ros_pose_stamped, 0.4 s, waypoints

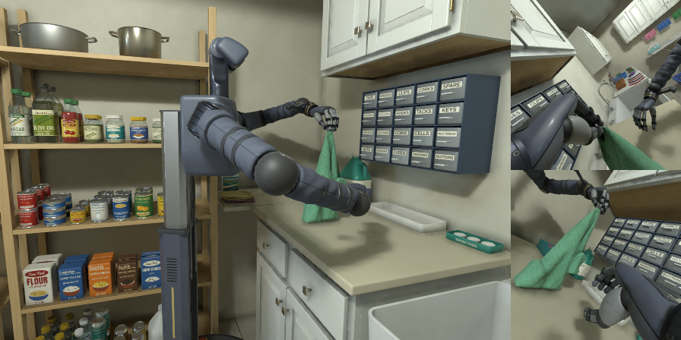R 529 -55 1031, 13 71 -69, 23 65 72, 43, tips 15 18 125, 21 76 125, 4 76 125, -12 76 122, -27 78 110. L 477 156 1296, 32 -44 -84, -50 67 -54, 0, tips 14 -40 125, 21 -51 126, 4 -49 125, -13 -47 122, -28 -49 109. Base. Camera 288 -1078 1286, -9 99 -13, 100 10 1
right_pose: {position: {x: 0.5293, y: -0.0549, z: 1.0309}, orientation: {x: 0.133, y: 0.909, z: 0.394, w: 0.014}}
right_gripper: {position: 0.0427}
right_thumb: {thumb_x: 0.0152, thumb_y: 0.0182, thumb_z: 0.1246}
right_index: {index_x: 0.0214, index_y: 0.0757, index_z: 0.1253}
right_middle: {middle_x: 0.0041, middle_y: 0.0760, middle_z: 0.1250}
right_ring: {ring_x: -0.0123, ring_y: 0.0759, ring_z: 0.1219}
right_little: {little_x: -0.0274, little_y: 0.0783, little_z: 0.1095}
left_pose: {position: {x: 0.4765, y: 0.1558, z: 1.2957}, orientation: {x: -0.304, y: 0.909, z: -0.270, w: 0.089}}
left_gripper: {position: 0.0000}
left_thumb: {thumb_x: 0.0141, thumb_y: -0.0401, thumb_z: 0.1248}
left_index: {index_x: 0.0209, index_y: -0.0513, index_z: 0.1259}
left_middle: {middle_x: 0.0045, middle_y: -0.0491, middle_z: 0.1250}
left_ring: {ring_x: -0.0127, ring_y: -0.0473, ring_z: 0.1218}
left_little: {little_x: -0.0277, little_y: -0.0491, little_z: 0.1092}
base: {forward: 0.0000, left: 0.0000, turn_left: 0.000}

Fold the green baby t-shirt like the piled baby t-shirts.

right_pose: {position: {x: 0.5333, y: -0.0527, z: 1.0338}, orientation: {x: 0.156, y: 0.910, z: 0.381, w: -0.052}}
right_thumb: {thumb_x: 0.0153, thumb_y: 0.0185, thumb_z: 0.1246}
right_index: {index_x: 0.0214, index_y: 0.0753, index_z: 0.1253}
right_middle: {middle_x: 0.0042, middle_y: 0.0756, middle_z: 0.1249}
right_little: {little_x: -0.0274, little_y: 0.0780, little_z: 0.1095}
left_pose: {position: {x: 0.4683, y: 0.1522, z: 1.3017}, orientation: {x: -0.238, y: 0.928, z: -0.279, w: 0.068}}
left_thumb: {thumb_x: 0.0166, thumb_y: -0.0560, thumb_z: 0.1192}
left_index: {index_x: 0.0199, index_y: -0.0405, index_z: 0.1217}
left_middle: {middle_x: 0.0047, middle_y: -0.0461, middle_z: 0.1236}
left_ring: {ring_x: -0.0126, ring_y: -0.0478, ring_z: 0.1218}
left_little: {little_x: -0.0276, little_y: -0.0496, little_z: 0.1092}
